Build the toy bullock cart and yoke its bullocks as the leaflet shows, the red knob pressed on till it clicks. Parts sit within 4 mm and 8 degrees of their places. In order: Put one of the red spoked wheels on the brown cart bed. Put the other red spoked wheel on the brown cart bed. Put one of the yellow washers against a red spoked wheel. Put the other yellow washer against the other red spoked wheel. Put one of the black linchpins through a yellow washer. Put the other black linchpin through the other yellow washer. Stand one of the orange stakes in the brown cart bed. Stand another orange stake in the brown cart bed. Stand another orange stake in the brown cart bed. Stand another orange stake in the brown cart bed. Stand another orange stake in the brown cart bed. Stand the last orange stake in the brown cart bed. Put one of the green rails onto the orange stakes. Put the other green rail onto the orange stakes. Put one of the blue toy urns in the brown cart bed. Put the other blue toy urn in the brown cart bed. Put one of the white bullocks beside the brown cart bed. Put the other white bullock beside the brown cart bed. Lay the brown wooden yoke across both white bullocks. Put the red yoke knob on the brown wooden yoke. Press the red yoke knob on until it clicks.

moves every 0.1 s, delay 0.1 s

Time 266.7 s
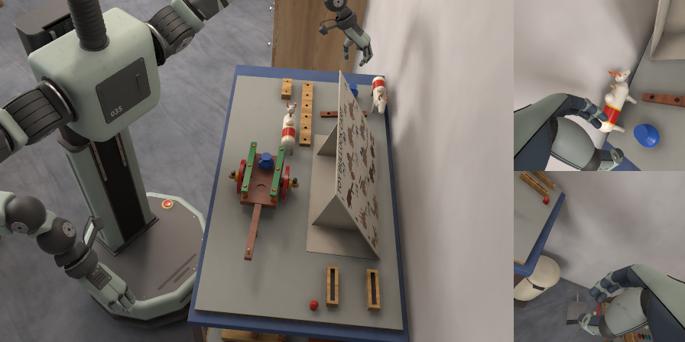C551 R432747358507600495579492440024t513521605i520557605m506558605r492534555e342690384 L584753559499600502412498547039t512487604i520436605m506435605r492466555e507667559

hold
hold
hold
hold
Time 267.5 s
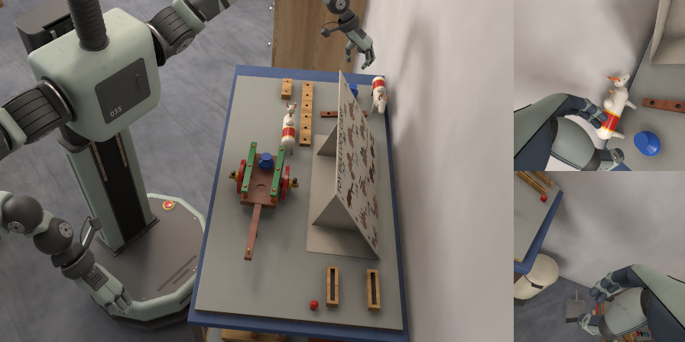C551 R432746359506600495579492440024t513521605i520557605m506558605r492534555e342689384 L584754560499600501412498547039t512487604i520436605m506435605r492466555e508668559

hold
L499510499
L500522497
L500533497
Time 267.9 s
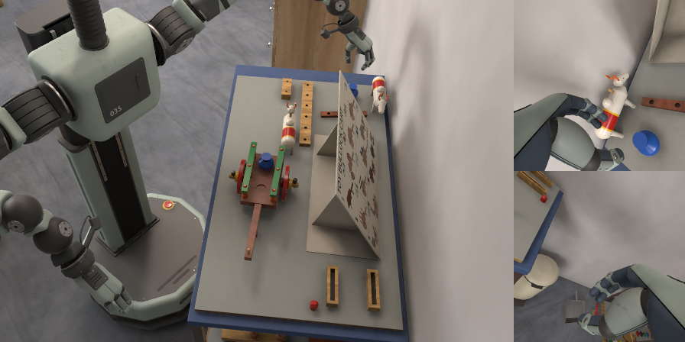C551 R432746359507600495579491440024t513521605i520557605m506558605r492534555e342689384 L584758560499600501412498547039t512487604i520436605m506435605r492466555e509670559

L501536497499500500500
L499533498
L499524499
L499512499
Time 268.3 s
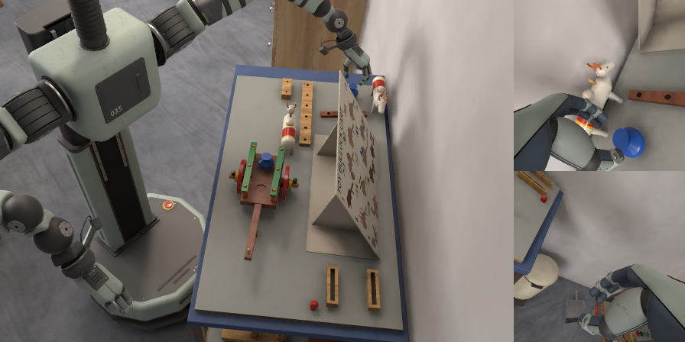C551 R432746359506600494579492440024t513521605i520557605m506558605r492534555e342689384 L585772559498600500412498547039t512487604i520436605m506435605r492466555e512679560

hold
hold
L498499500
L498500500
L499505500
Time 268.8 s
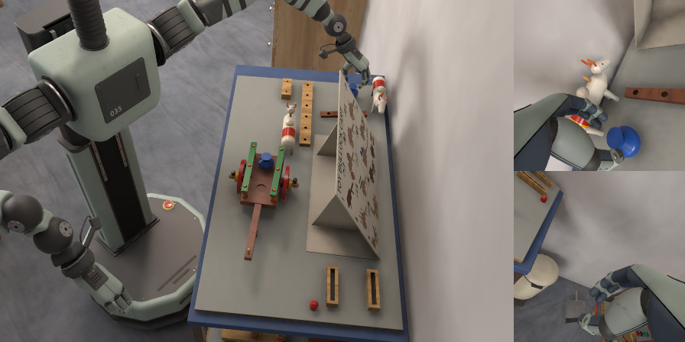C551 R432746359507600495579491440024t513521605i520557605m506558605r492534555e342689384 L585773559499600500412498547039t512487604i520436605m506435605r492466555e512680560

L499511500
L499513501
L499512501
L499507500
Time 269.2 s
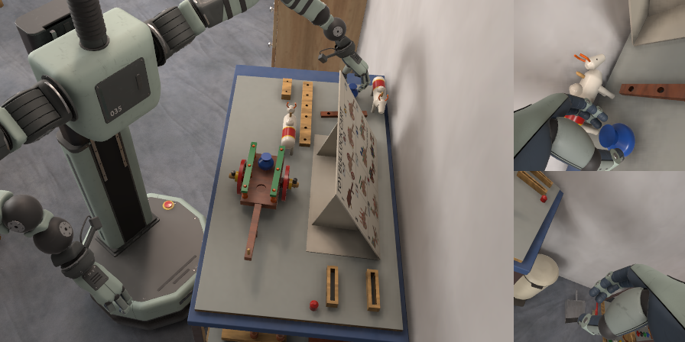C551 R432746359507600495579491440024t513521605i520557605m506558605r492534555e342689384 L585778559498600500412498548039t512487604i520436605m506435605r492466555e513684561

hold
hold
Lt500498500i499502500m500502500
Lt500495500i499505500m500505500
Lm500505500
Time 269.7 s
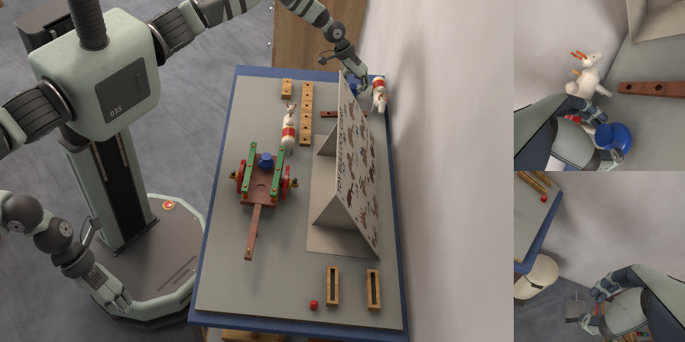C551 R432746359507600495579491440024t513521605i520557605m506558605r492534555e342689384 L585779559499600500412498547035t512485604i520438605m506437605r492466555e513685561

Lt500495500i500505500m500505500
Lt500496500i500504500m500505500
Lt500496500i500504500m500505500
Lt500497500i500504500m500506500
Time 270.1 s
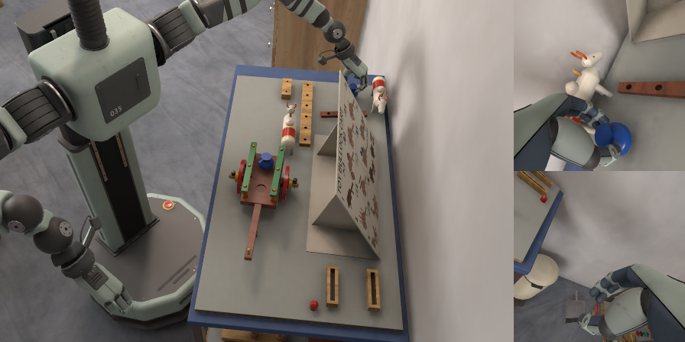C551 R432746359507600495579491440024t513521605i520557605m506558605r492534555e342689384 L585779559498600500412498547024t512480604i520443605m506443605r492466555e513685561

Lt500496500i500504500m500506500
Lt500496500i500505500m500506500
Lt500501500i500505500m500501499
Li500505500
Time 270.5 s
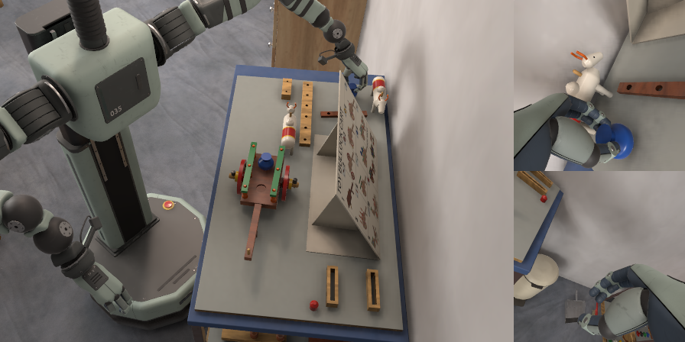C551 R432746359507600495579491440024t513521605i520557605m506558605r492534555e342689384 L585779559499600500412499548018t513478605i520449605m506447606r492466555e513685561

Li500505500
Li500505500
Lt500495499i500501499m499501500
Lt501493499m499502500r500500498
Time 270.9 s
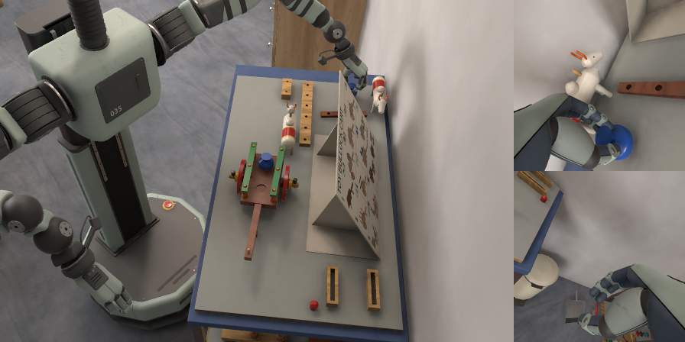C551 R432746359507600495579491440024t513521605i520557605m506558605r492534555e342689384 L585779559499600500412499548018t512480604i520452606m506447605r492466555e513685561

Li500500499
Li499502499m500502499r500500497
Lt500497500m500503499
Lr500500498
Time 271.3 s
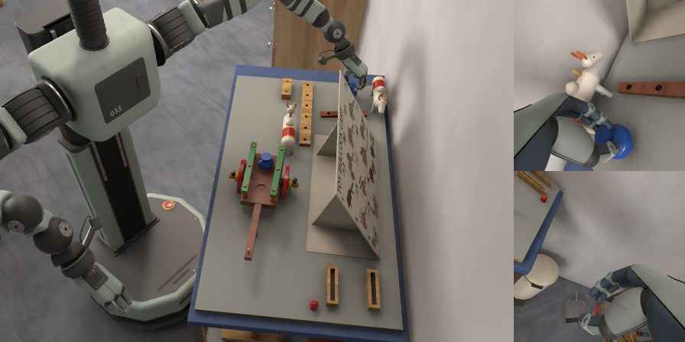C551 R432746359507600495579491440024t513521605i520557605m506558605r492534555e342689384 L585779559499600500412499547015t513477604i520451605m505447605r492466552e513685561

L498498500
L496490497
L492480493500501500500
L484470486500503499500
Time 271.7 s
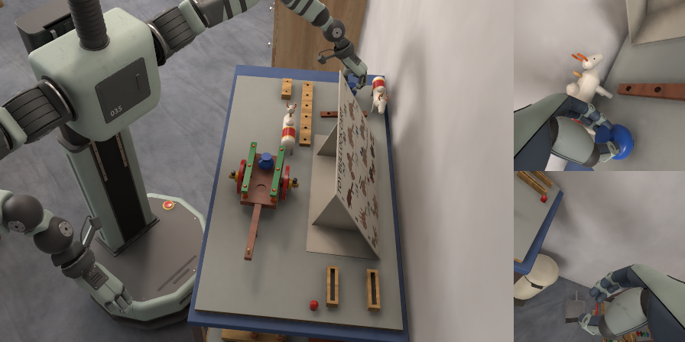C551 R432746359506600494579492440024t513521605i520557605m506558605r492534555e342689384 L584775558498600500412498548015t512478605i519451605m505448605r492466551e513681560

L476464479500505499500
L471459475500506500500
L469458474500506500500
L468459473500507500500t500495499r500499499e482457474
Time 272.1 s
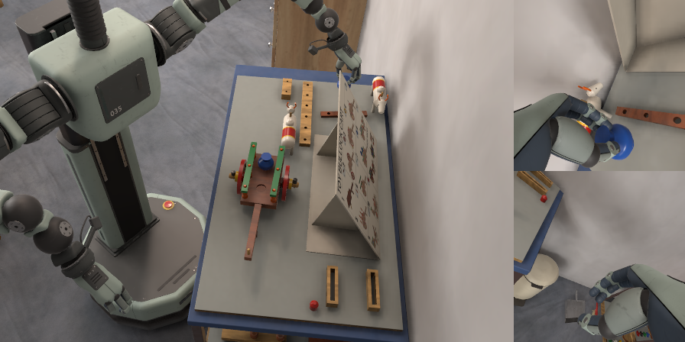C551 R432746359506600494579491440024t513521605i520557605m506558605r492534555e342689384 L573760548500600501416499554015t512478605i519451605m505448605r492466551e507662553

L468462471500507500500t500494499i500503500m500503499e482461469
L466467468500508500500e483466463
L464472464500508500500e482470464
L462481461500509500500m500504499r500500499e482475467
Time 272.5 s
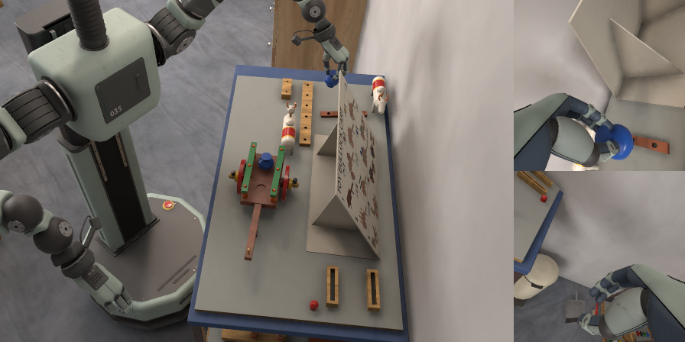C551 R432746359506600494579492440024t513521605i520557605m506558605r492534555e342689384 L559746535500600501422500563015t512477605i520452606m505448605r492465550e499647539

L462488459500510499500e486482463
L462495458500510499500e488487463
L462499457500510500500
L463500455499510500500
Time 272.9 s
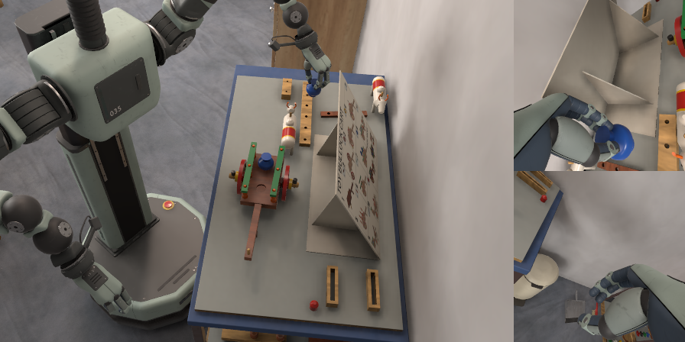C551 R432746359507600495579491440024t513521605i520557605m506558605r492534555e342689384 L543743518502600501432501573014t512477605i520452606m505448605r492465549e492640525

L465500454499510500500
L468499453499511499500t500496499i500502499m500503499
L471499451499511499500r500500501
L474500449499511499500
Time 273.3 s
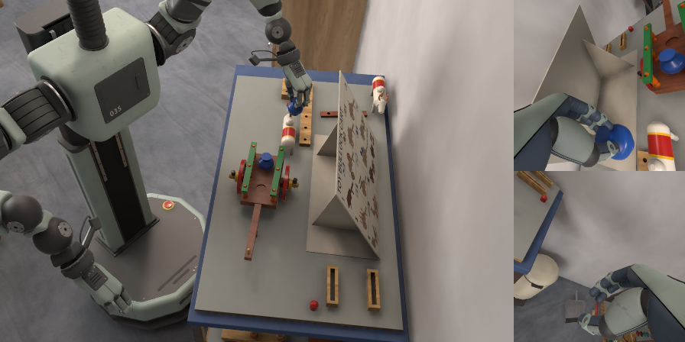C551 R432746359507600495579491440024t513521605i520557605m506558605r492534555e342689384 L529743498503600500444502583015t512477605i520452605m505449605r492465550e485637515

L476500449499511500500
L477500448499512500500e483503463
L478499447499512499500
L478499447499511499500e480504470
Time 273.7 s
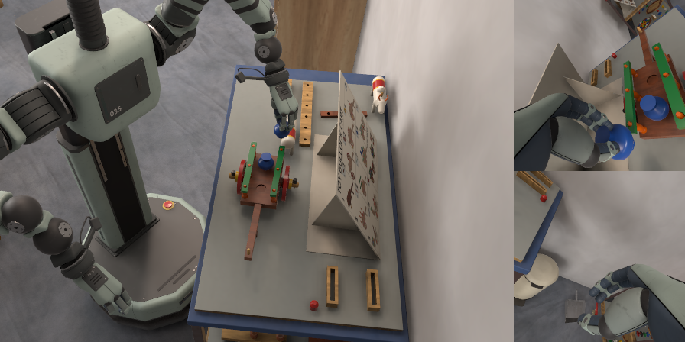C551 R432746358507600495579492440024t513521605i520557605m506558605r492534555e342689384 L519743476504600499458503591015t512477605i520452605m505449605r492465550e478638500

L478499447499511499500e481504475
L479500448499511499500e482505476
L480504451499511499500e491505484
L485518463499509500500e512509493
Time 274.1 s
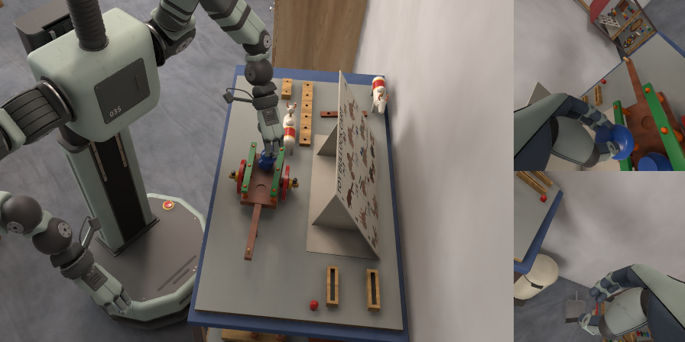C551 R432746358507600495579491440024t513521605i520557605m506558605r492534555e342689384 L510744455505600498473504596015t512477605i520452605m505449605r492465550e470639491

L491532478499505500500e526517490
L497535492t501495499
L499528498t501494498m500503498
L499515501t501495499
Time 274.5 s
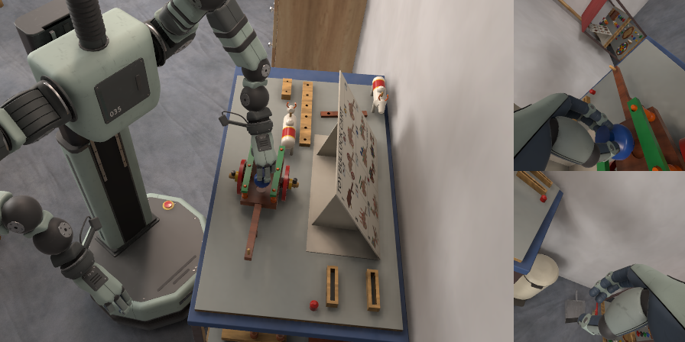C551 R432746358506600495579492440024t513521605i520557605m506558605r492534555e342689384 L508756448505600497477504597014t513477604i520452605m505449605r492465550e479647486

hold
Lm500503499
hold
L501500502
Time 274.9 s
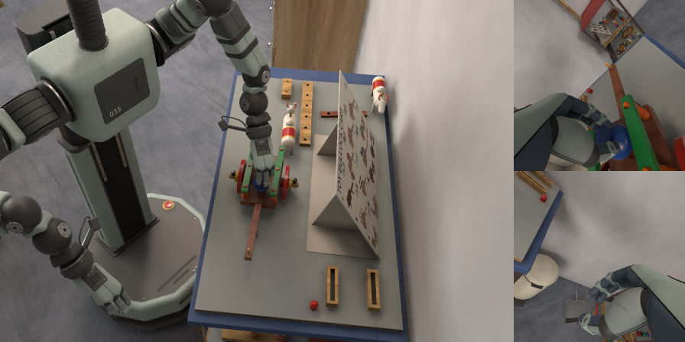C551 R432746358507600495579491440024t513521605i520557605m506558605r492534555e342689384 L507758448505600497477504597014t513477604i520452605m505448605r492465550e480647486

hold
L500501503
L500502505501501498500
L499504505
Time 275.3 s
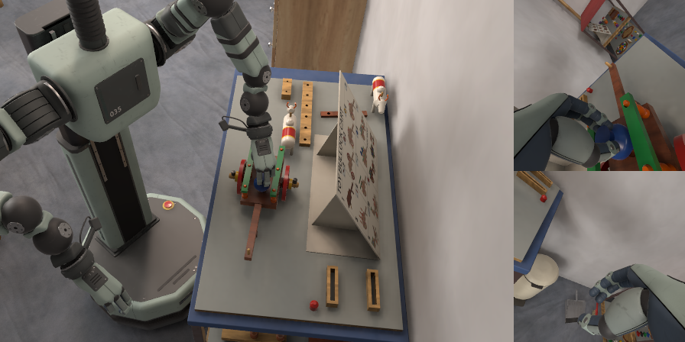C551 R432746358507600495579492440024t513521605i520557605m506558605r492534555e342689384 L508758449506600497478504597014t513477604i520452605m505448605r492465550e480648486

L499504504
L500504502
L501504501
L500503501
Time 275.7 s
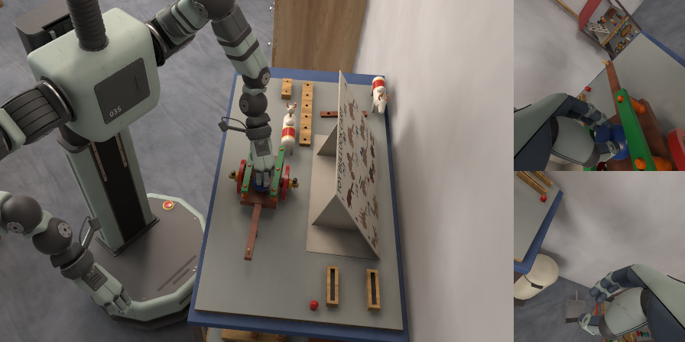C551 R432746358507600495579491440024t513521605i520557605m506558605r492534555e342689384 L508760450506600498478504597014t513477604i520452605m505448605r492465550e482649485

hold
hold
hold
hold
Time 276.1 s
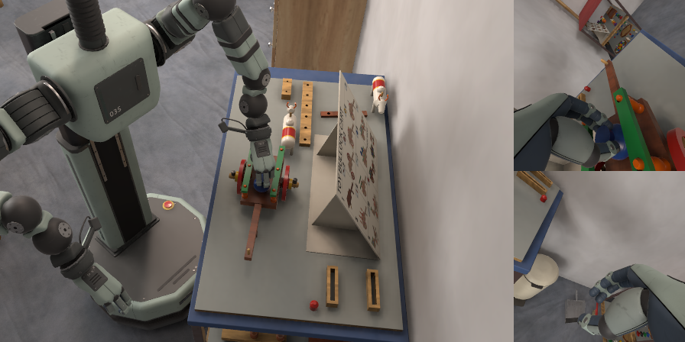C551 R432746358507600495579491440024t513521605i520557605m506558605r492534555e342689384 L507760450507600498478504597014t513477604i520452605m505448605r492465550e482649485

L500501502
L501501503
hold
hold
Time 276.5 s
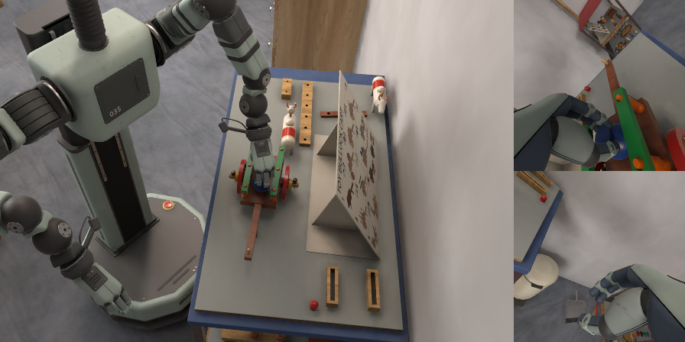C551 R432746358507600495579491440024t513521605i520557605m506558605r492534555e342689384 L508760450507600497478504597015t513477604i520452605m505448605r492465550e482649485

Lt500494499
hold
Lr500500499
Lt500496499
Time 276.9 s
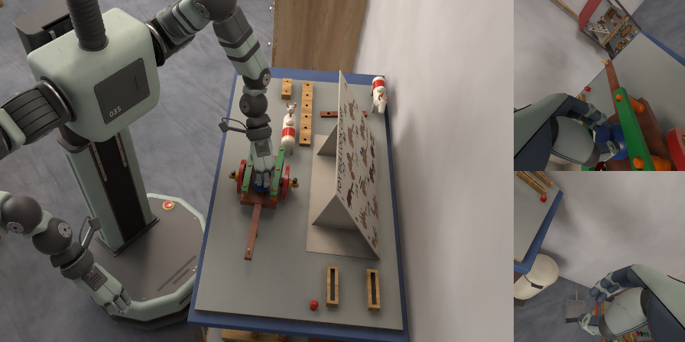C551 R432746358507600495579491440024t513521605i520557605m506558605r492534555e342689384 L508760450507600497478504598014t513477605i520452605m505448605r492465550e482649485

Lt500499500i500501500m500501500r499500500
Lt500501500i500499500m500499500r500500501
hold
Lt500501500i500499500m500499500
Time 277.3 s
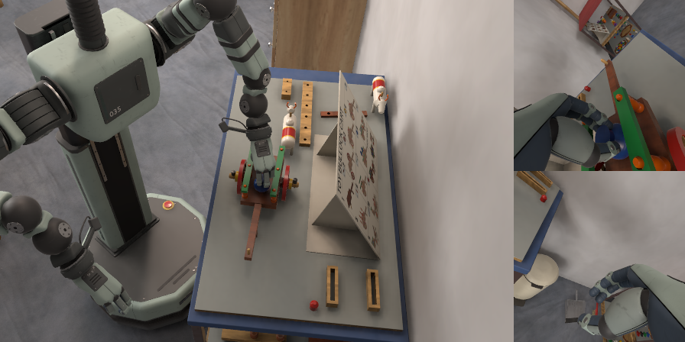C551 R432746358507600495579491440024t513521605i520557605m506558605r492534555e342689384 L508761450506600498478504597017t513478605i521451605m505447605r492465550e482649485

Lt500501500i500499500m500499500
Lt500503500i500497500m500497500
Lt500507500i500490500m500493500r500501501
Lt500511499i500483499m500490500r500501503
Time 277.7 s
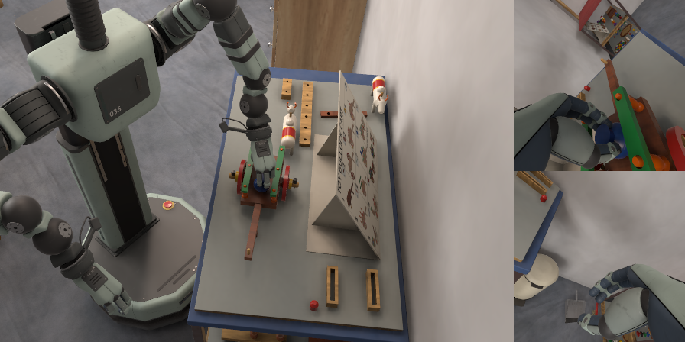C551 R432746358507600495579491440024t513521605i520557605m506558605r492534555e342689384 L508761450506600498478504597023t513481605i521447605m505444605r492465551e482649485

L500500501t500508500i499486500m500491500r500501504
Lt500503500i499493500
Lt500499500r500500502
Li500501500
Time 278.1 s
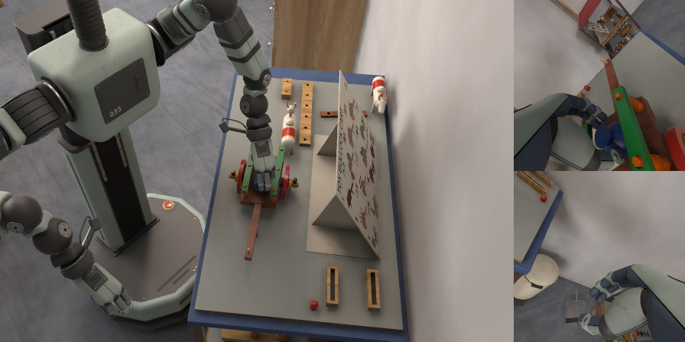C551 R432746358507600495579491440024t513521605i520557605m506558605r492534555e342689384 L508761450506600498478504597039t513487604i520435605m505435605r492466555e482650485

Lt500498500
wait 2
L500489503500499500500t500504500i500496500m500496500
L502477505t500507500i500493500m500493500
L509466511500497500500i500494500
L515460518500494500500
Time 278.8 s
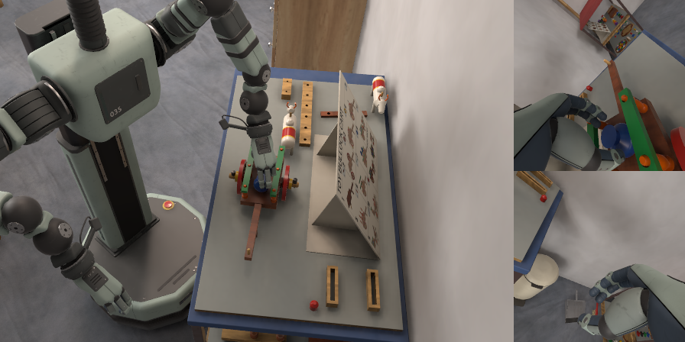C551 R432746358507600495579492440024t513521605i520557605m506558605r492534555e342689384 L509755451507600498477504597047t513490604i520430605m505431605r492466555e478644489

L520455523500492500500
L522453525500492501500
L522452525500492501500
L522453525500492501500
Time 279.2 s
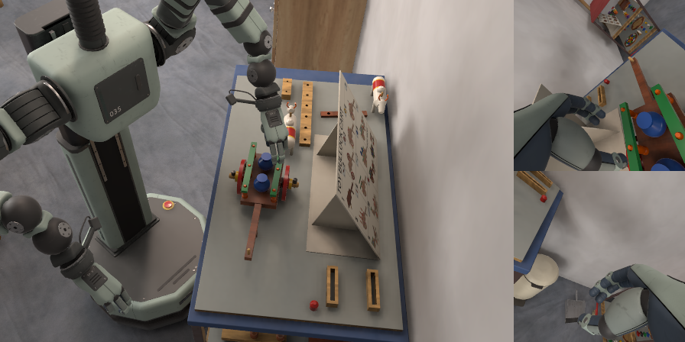C551 R432746358507600495579491440024t513521605i520557605m506558605r492534555e342689384 L517737460506600499466503594052t513493604i520429605m505429605r492466555e470634502

L522453525501492501500
L523454525501491501500e482491518
L526457528500490500500e485496505
L529462531500490500500e493500494
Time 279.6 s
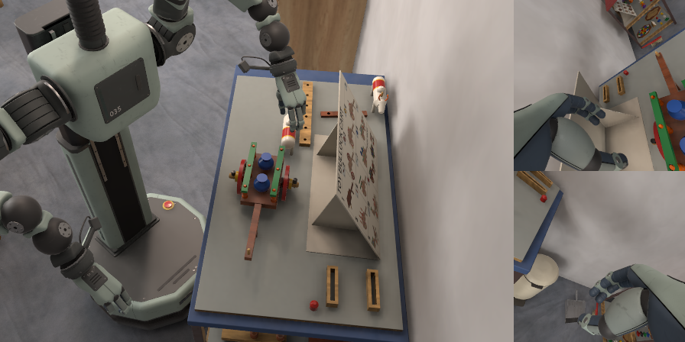C551 R432746358507600495579491440024t513521605i520557605m506558605r492534555e342689384 L527717469505600500455502589052t513493604i520429605m505429605r492466555e462630510

L532471536500488501500e504503490
L535480539500487501500e514505493
L538489542500486501500e523508493
L539495543500486501500e528509497
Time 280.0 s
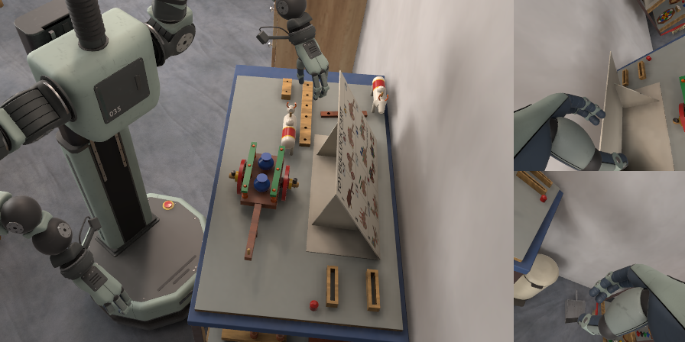C551 R432746358507600495579492440024t513521605i520557605m506558605r492534555e342689384 L541706483504600500440502580052t513493604i520429605m505429605r492466555e466631507

L539499543500485501500e530507506
L539500543500485501500e529506514
L539500544500485500500
L538500543500486500500
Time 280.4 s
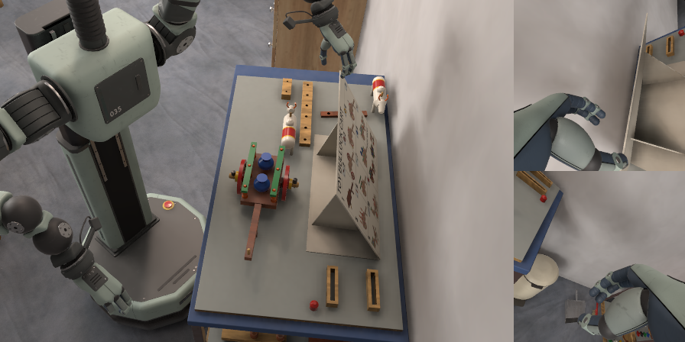C551 R432746358507600495579491440024t513521605i520557605m506558605r492534555e342689384 L557706500502600501425501566052t513493604i520429605m505429605r492466555e478634512

L539501543500485500500
L538504542500485501500
L537512541500486501500
L535520538500487500500
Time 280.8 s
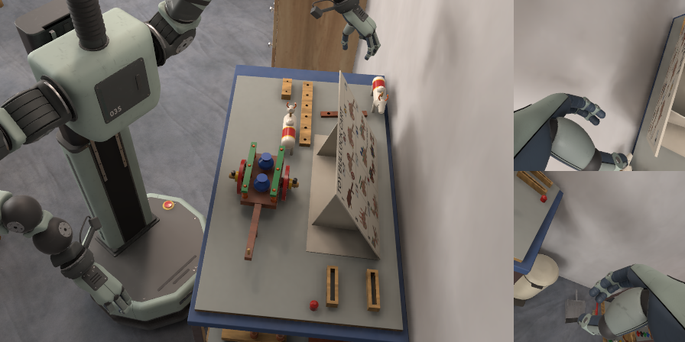C551 R432746359507600495579491440024t513521605i520557605m506558605r492534555e342689384 L574707517501600502412500548052t513493604i520429605m505429605r492466555e490639521

L531530535500488500500
L527537530500489500500
L524543526499491500500
L521546523499492500500
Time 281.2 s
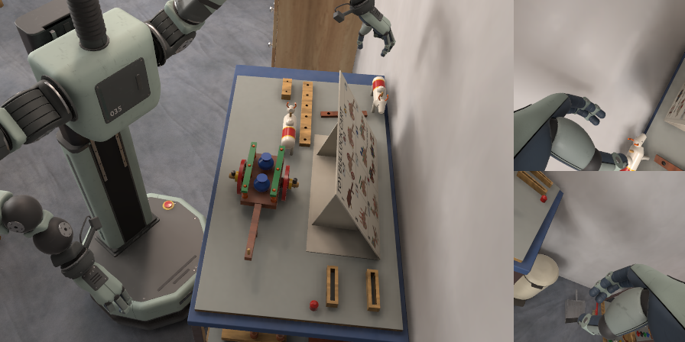C551 R432746359507600495579491440024t513521605i520557605m506558605r492534555e342689384 L587720531499600502406499533052t513493604i520429605m505429605r492466555e503650527

L520548523500492499500
L520548523500492499500
L519548522500492500500
L519547522500492500500
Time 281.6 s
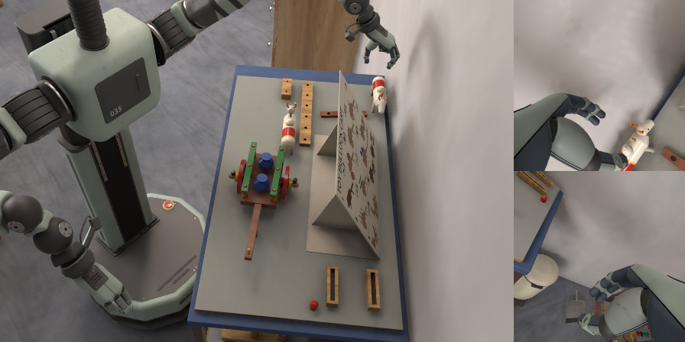C551 R432746359507600495579491440024t513521605i520557605m506558605r492534555e342689384 L596740540499600501403499522052t513493604i520429605m505429605r492466555e513664532

L519545521500492500500
L517542520499493500500
L511535514499495499500
L507525508
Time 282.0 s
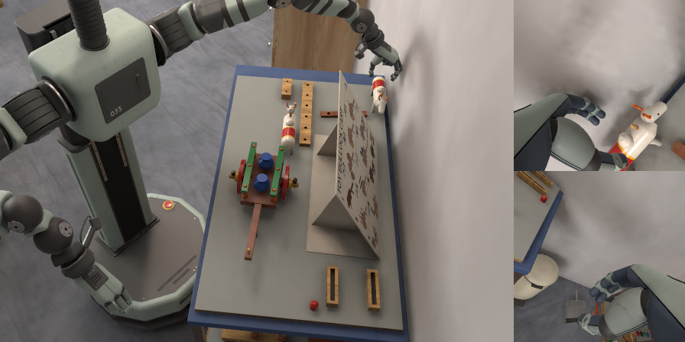C551 R432746359507600495579491440024t513521605i520557605m506558605r492534555e342689384 L603759548498600500401498512050t513493604i520429605m506432605r492466555e520680538

L505514502m499495500
Lm499493500
L504502499m499492500
Lm499491499
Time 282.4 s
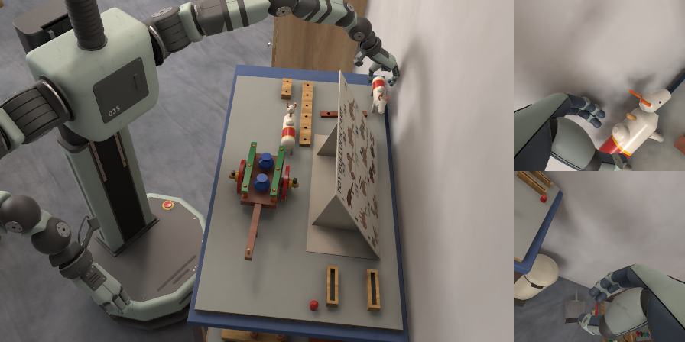C551 R431746358507600495579491440024t513521605i520557605m506558605r492534555e343689384 L604764549500600500401500510049t513493604i520429605m506434605r492466555e520684538

L504503499500500502500m499490499
L506510499m499489499
L507518498500500503500m499488499
L508522498m499487499
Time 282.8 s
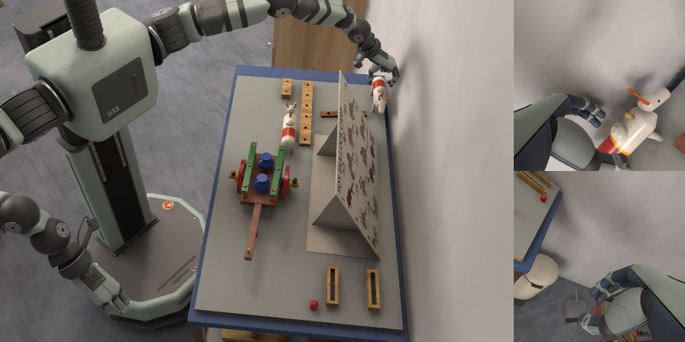C551 R431746358507600495579491440024t513521605i520557605m506558605r492534555e343689384 L604767550501600501400501510050t513493604i520429605m505433605r492466555e521686538

L509523497m500486499
L509522496m500485499
L508520496t500498500i500502500m500496500
L508514495t500494500i500505500m500504500
